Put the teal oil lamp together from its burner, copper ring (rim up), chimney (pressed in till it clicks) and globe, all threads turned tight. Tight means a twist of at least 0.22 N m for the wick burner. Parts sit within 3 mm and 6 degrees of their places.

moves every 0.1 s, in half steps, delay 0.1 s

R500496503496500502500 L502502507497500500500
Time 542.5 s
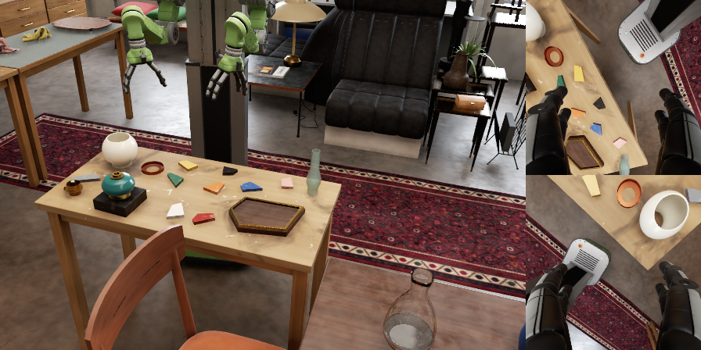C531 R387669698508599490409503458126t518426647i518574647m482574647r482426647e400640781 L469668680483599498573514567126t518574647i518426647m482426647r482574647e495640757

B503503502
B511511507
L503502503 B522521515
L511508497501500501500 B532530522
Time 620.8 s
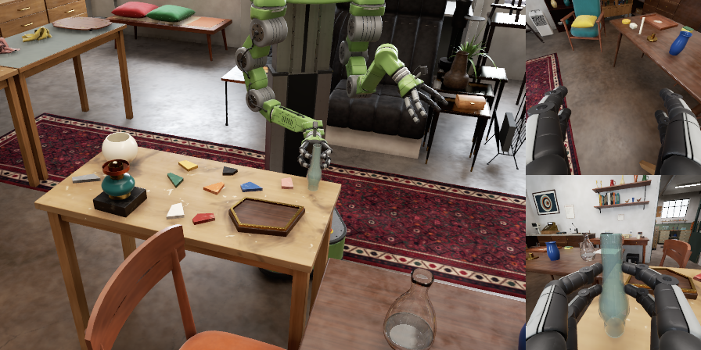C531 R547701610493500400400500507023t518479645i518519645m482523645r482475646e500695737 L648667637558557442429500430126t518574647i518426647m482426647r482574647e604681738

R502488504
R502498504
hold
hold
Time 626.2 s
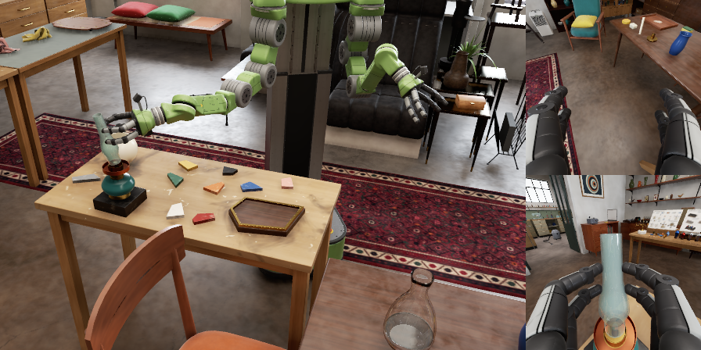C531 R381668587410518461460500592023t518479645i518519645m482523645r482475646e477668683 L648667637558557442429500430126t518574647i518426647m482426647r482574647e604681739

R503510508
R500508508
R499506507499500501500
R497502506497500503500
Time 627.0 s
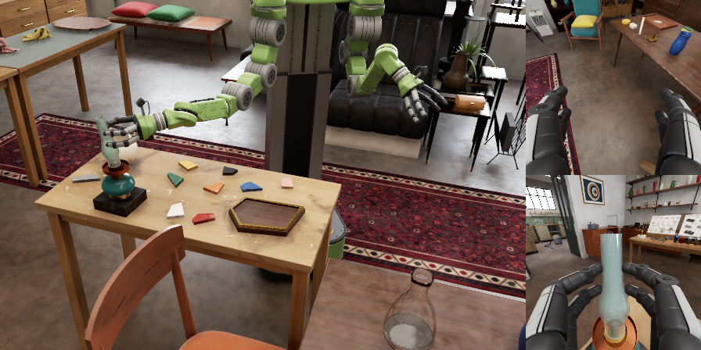C531 R382671587409510460460500592023t518479645i518519645m482523645r482475646e478672684 L648667637558557442429500430126t518574647i518426647m482426647r482574647e604681739

R512504511
R506504508
hold
hold
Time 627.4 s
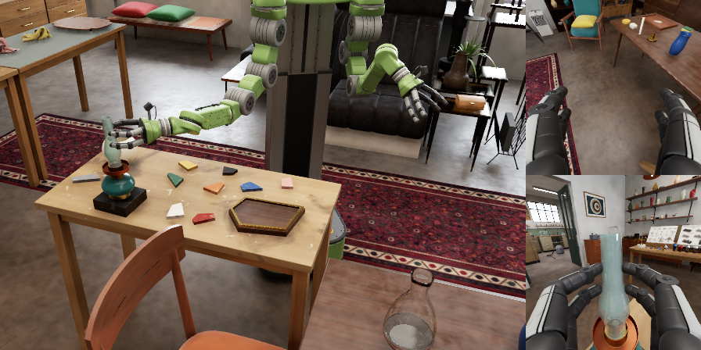C531 R384672588408501460460501592023t518479645i518519645m482523645r482475646e480677686 L648667637558557442429500430126t518574647i518426647m482426647r482574647e604681739

R502508510
R502516510499502501500
R503520508
R502518507
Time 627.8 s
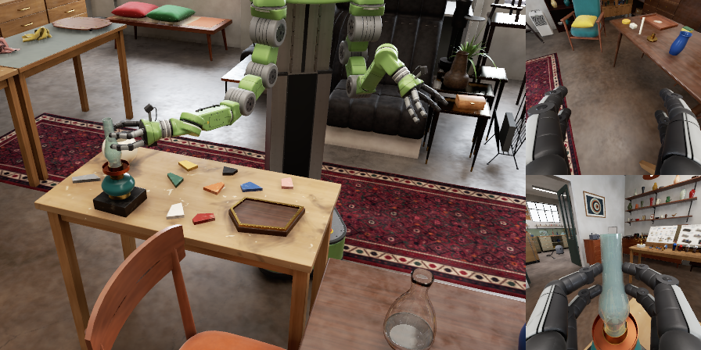C531 R384674588408500461461501592023t518479645i518519645m482523645r482475646e480678686 L648667637558557442429500430126t518574647i518426647m482426647r482574647e604681739

R500518508
R500524508
R499528507
R497532506
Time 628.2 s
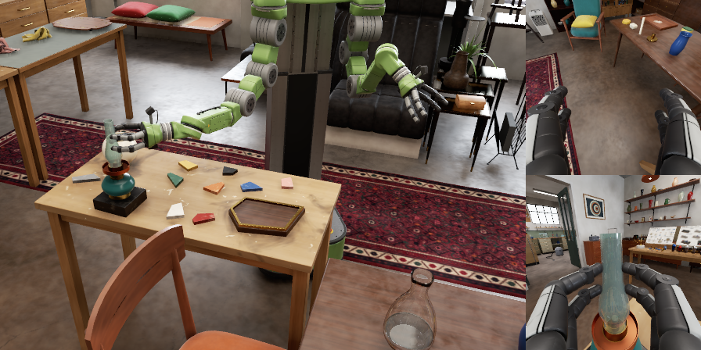C531 R385674589408499461461501592023t519479645i518519645m482524645r482475646e480678686 L649667638558557442429500430126t518574647i518426647m482426647r482574647e604681739

hold
R499530507
R499518507
R499508507
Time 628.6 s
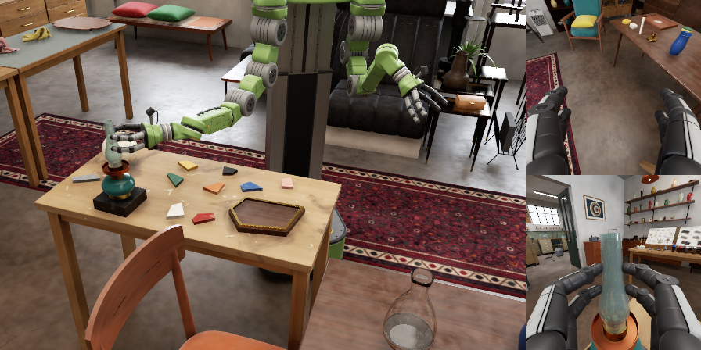C531 R385675589408498461461501592023t519479645i518519645m482524645r482475646e480678686 L649667638557557442429500430126t518574647i518426647m482426647r482574647e604681738

R499500507
R499494507
R500492506
hold
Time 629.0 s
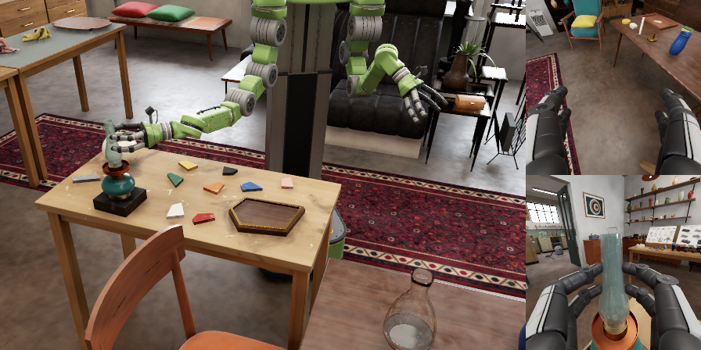C531 R385675589408500461461501592023t518479645i518519645m482524645r482475646e480678686 L648667637558557442429501430126t518574647i518426647m482426647r482574647e604681738

hold
R499494507500500500500t500508498i500483494m500479493r500522493
Rt500488504i500507504m500502503r500499502
Rt500453501i500540505m500541502r500459502
Rt500432490i500576489m500568490r500434490
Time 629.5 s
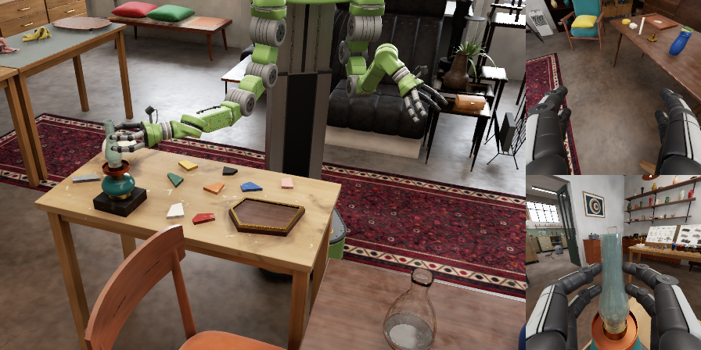C531 R385674589408500461461501592033t518473647i518522647m482526647r482473647e480678686 L648667637558557442429500430126t518574647i518426647m482426647r482574647e604681739

Rt500439481i500567484m500564484r500433481
Rt500467483i500544479m500539483
Rt500485489i500520487m500520487r500481487
Ri500510493
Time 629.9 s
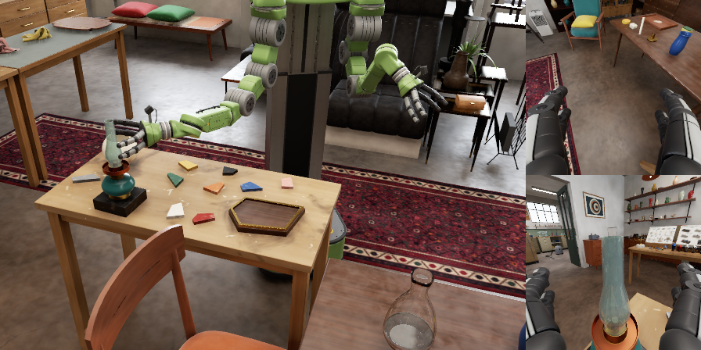C531 R384674588408500461461501592126t518405633i518599632m482597633r482401632e480678686 L648667637558557442429500430126t518574647i518426647m482426647r482574647e604681739

hold
Rt500498498m500502498
R503500508t500502501i500496502m500498501r500503502
R515498513t500508506i500491504m500491505r500510505
